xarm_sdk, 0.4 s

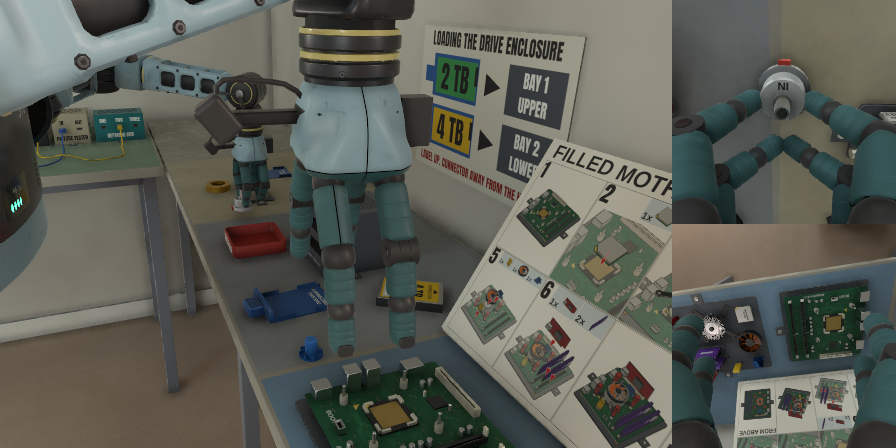R 420 -375 1073, 0 0 -100, 0 100 0, 112, tips 19 -66 131, 19 66 131, -19 66 131, -19 -66 131. L 432 407 865, 0 1 -100, -15 99 1, 27, tips 18 21 130, 19 -22 131, -19 -7 126, -19 7 126. Base. Camera 329 -697 1248, 24 90 -38, 97 -25 2
right.set_servo_cartesian([420.0, -375.2, 1072.7, -180.0, -0.2, 180.0])
right.set_gripper_position(850)
right.move_thumb(18.6, -65.9, 131.1)
right.move_index(18.6, 65.7, 131.2)
right.move_middle(-18.6, 65.7, 131.2)
right.move_ring(-18.6, -65.7, 131.2)
left.set_servo_cartesian([432.4, 407.0, 864.9, 179.5, 0.1, -171.4])
left.set_gripper_position(204)
left.move_thumb(18.3, 20.7, 130.1)
left.move_index(18.6, -22.4, 131.0)
left.move_middle(-18.6, -6.7, 126.1)
left.move_ring(-18.6, 6.5, 125.8)
base.move(0.0, 0.0, 0.0)

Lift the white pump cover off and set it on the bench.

right.set_servo_cartesian([419.8, -375.0, 1073.1, -180.0, -0.1, 180.0])
right.move_thumb(18.6, -65.8, 131.2)
left.set_servo_cartesian([431.4, 405.5, 844.6, 179.9, -0.1, -171.4])
left.set_gripper_position(94)
left.move_thumb(18.3, 8.1, 126.2)
left.move_index(18.6, -1.4, 123.8)
left.move_middle(-18.6, -3.7, 124.9)
left.move_ring(-18.6, 3.6, 124.6)
base.move(0.0, -0.1, 0.0)
